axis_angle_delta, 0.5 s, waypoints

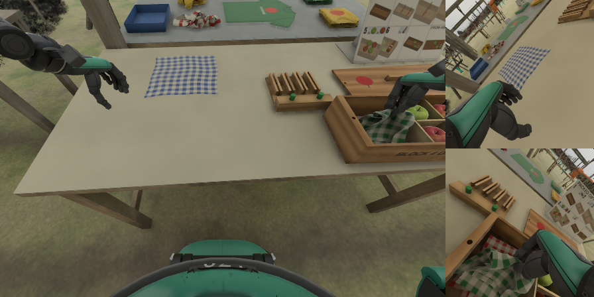R 499 -480 104, -8 -1 -100, 100 1 -8, 0, tips 12 34 125, 22 48 125, 4 50 126, -13 48 122, -27 49 109. L 527 304 129, -1 0 -100, -95 31 1, 56, tips 15 -11 125, 21 -83 126, 4 -82 126, -12 -83 122, -28 -85 109. Base. Head 0 49. Camera 135 0 452, 55 0 -83, 0 -100 0

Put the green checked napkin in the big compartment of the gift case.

right position: 1.0 0.0 -0.9; rotation: -0.01 -1.00 0.04 4.3; thumb: 0.4 1.8 -0.6; index: -0.2 -0.9 -0.4; middle: 0.0 -0.5 -0.3; ring: 0.0 -0.1 0.0; little: 0.0 0.0 0.0
left position: 0.0 0.0 0.0; gripper: 5.6; thumb: 0.0 0.0 0.0; index: 0.0 0.0 0.0; middle: 0.0 0.0 0.0; ring: 0.0 -0.1 0.0; little: 0.1 0.0 0.0
base: 0.0 0.0 0.0
